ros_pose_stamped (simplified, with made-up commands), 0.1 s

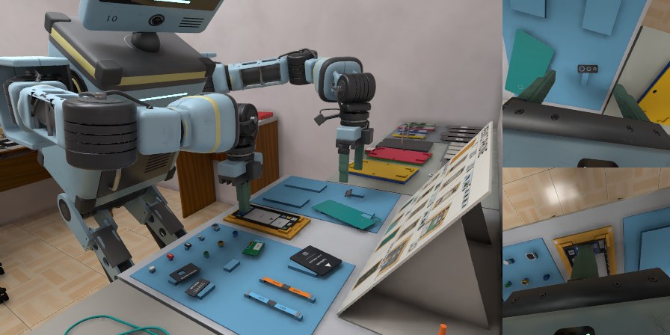R 421 2 774, 1 1 -100, 1 100 1, 0. L 598 230 821, 0 0 -100, 0 100 0, 100. Base. Camera 854 -558 1098, -56 77 -31, 82 58 -5
right_pose: {position: {x: 0.4207, y: 0.0020, z: 0.7745}, orientation: {x: 0.003, y: 1.000, z: 0.003, w: 0.006}}
right_gripper: {position: 0.0000}
left_pose: {position: {x: 0.5977, y: 0.2305, z: 0.8206}, orientation: {x: -0.001, y: -1.000, z: 0.001, w: 0.002}}
left_gripper: {position: 0.0995}
base: {forward: 0.0000, left: 0.0000, turn_left: 0.000}

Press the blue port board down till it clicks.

right_pose: {position: {x: 0.4207, y: 0.0022, z: 0.7713}, orientation: {x: 0.003, y: 1.000, z: 0.002, w: 0.004}}
right_gripper: {position: 0.0003}
left_pose: {position: {x: 0.5979, y: 0.2304, z: 0.8213}, orientation: {x: -0.001, y: -1.000, z: 0.001, w: 0.001}}
base: {forward: 0.0000, left: -0.0001, turn_left: 0.000}
